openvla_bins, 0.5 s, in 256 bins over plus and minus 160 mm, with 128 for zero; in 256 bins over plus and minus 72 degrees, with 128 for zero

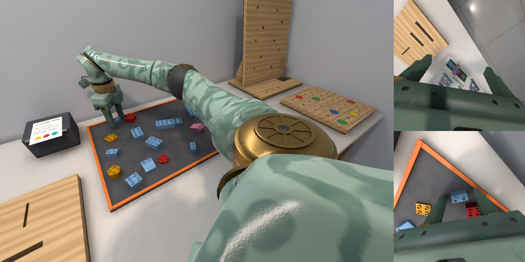R -306 -45 627, 0 77 64, 8 -64 76, 58. L -347 178 25, 0 77 64, -29 61 -74, 110. Base. Head -73 39. Camera 390, 0 -77 -64

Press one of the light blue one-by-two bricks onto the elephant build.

129 128 128 128 127 129 0 128 128 128 128 128 128 255 128 128 128 128 128
